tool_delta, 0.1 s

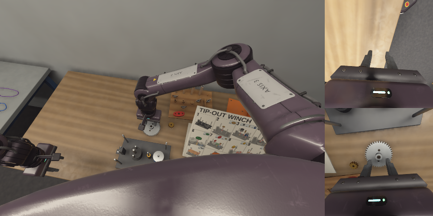R -60 698 309, 0 100 0, -98 0 19, 40. L -448 653 98, 0 100 0, -9 0 -100, 39. Base. Head -10 60. Camera 1615, 0 87 50, 100 0 0

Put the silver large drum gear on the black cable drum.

R500500524499499500500 L500500500 B500500500
